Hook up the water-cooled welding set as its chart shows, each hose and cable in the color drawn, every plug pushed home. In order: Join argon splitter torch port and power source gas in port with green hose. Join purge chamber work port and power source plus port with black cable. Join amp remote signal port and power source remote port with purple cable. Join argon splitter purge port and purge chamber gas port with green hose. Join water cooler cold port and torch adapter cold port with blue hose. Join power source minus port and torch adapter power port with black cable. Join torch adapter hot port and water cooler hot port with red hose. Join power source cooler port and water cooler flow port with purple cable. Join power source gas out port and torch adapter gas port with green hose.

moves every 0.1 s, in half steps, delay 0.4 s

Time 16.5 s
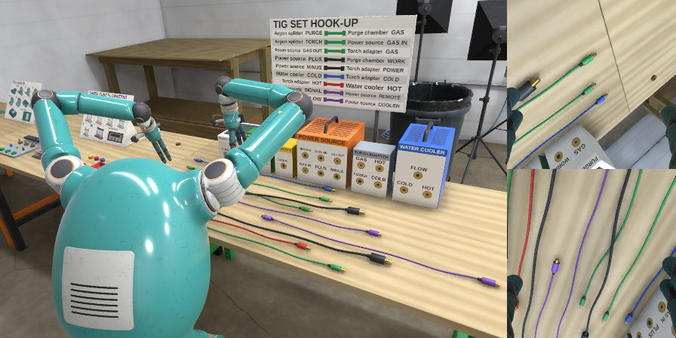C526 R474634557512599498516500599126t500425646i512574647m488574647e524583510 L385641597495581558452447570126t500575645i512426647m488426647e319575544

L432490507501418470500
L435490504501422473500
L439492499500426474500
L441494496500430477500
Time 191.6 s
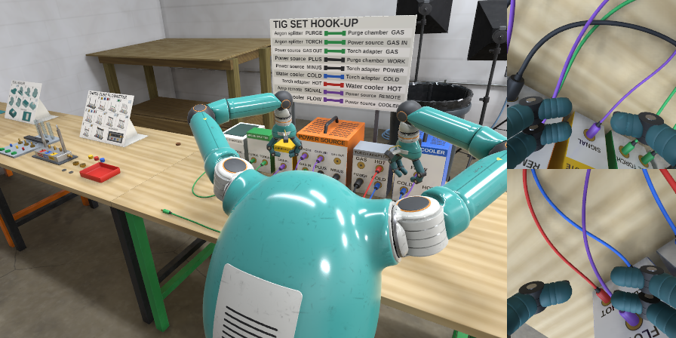C526 R612651511512599505465499594032t500475630i512524630m488524630e643604445 L515650573500599513400500500032t500525630i512476630m488476631e445596539

R471494469499538502500e496482499 L435496501499466502500
R470494470499538502500e497488500 L435496501500464500500
R470494470499536502500e497488500 L435494501500464500500
R471498469497536500500 L433496500499464502500
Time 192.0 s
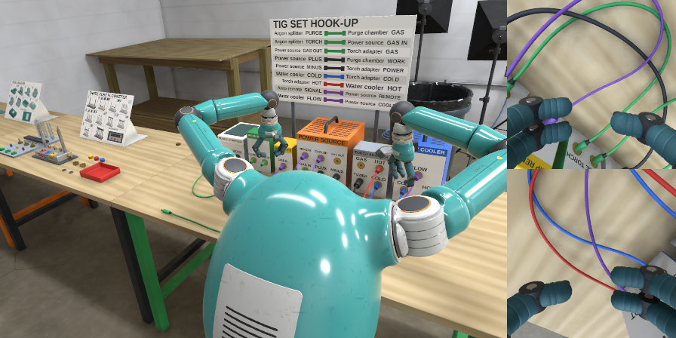C526 R606649505513599502491499600032t500475630i512524630m488524630e643603444 L500649573497599513404501473031t500525630i512476630m488476631e435595534

R471490472500536500500e496478499 L435490501500464500500
R470494470500536500500e494470495 L435496501500464500500e483502483
R470494470499538502500e494472495 L435496501500466500500e470500470
R473494473499534502500 L433496500500466500500
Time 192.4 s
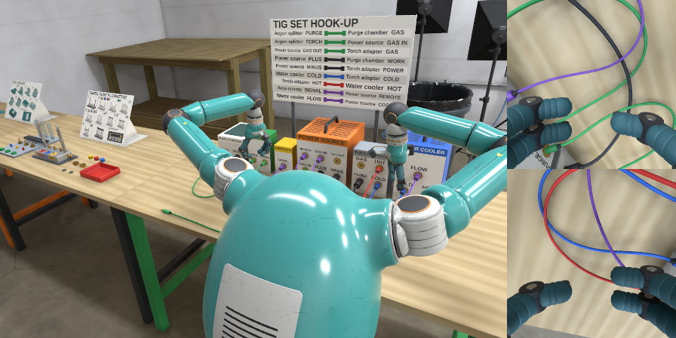C526 R600649498512599498519500598032t500475630i512524630m488524630e643600444 L486649573494599511414500449031t500525630i512476630m488476631e427595528

R485496483499520502500 L438494501500466500500
R495500493 L448496501499472502500
L470498502500484500500
R500500503500500500500 L490500500500494500500
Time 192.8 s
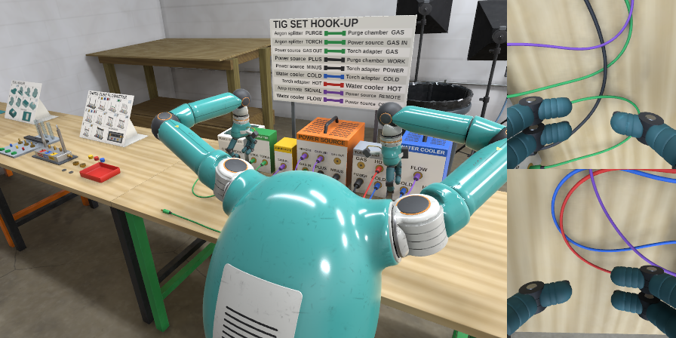C526 R594647492512599495545500589032t500475630i512524630m488524630e641595444 L472647573491599509431500428031t500525630i512476630m488476631e419595521

hold
R500500500
B499500500
B494503500
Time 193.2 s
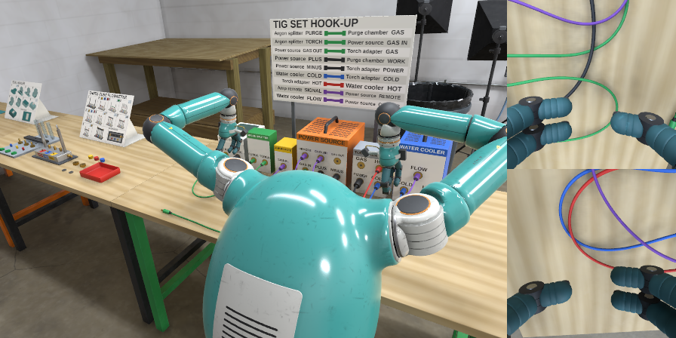C526 R591646489511599493553500585032t500475630i512524630m488524630e641594444 L461646573490599507447500415031t500525630i512476630m488476631e415595516

L500500500 B484509500
B473516500
B463522500
B454526500
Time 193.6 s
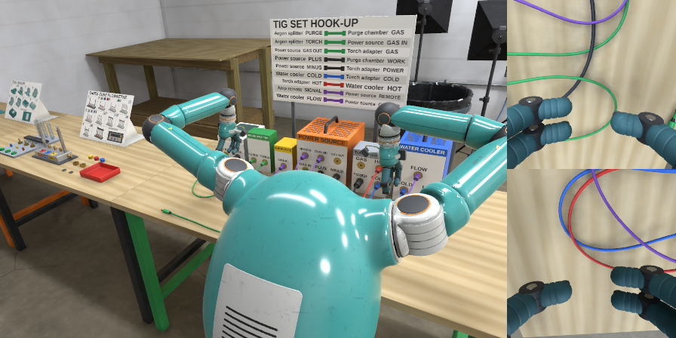C526 R591646489511599493553500585032t500475630i512524630m488524630e641594444 L461646573490599506447500415031t500525630i512476630m488476631e415595516

B448529500
B446531500
B445532501
B447531501
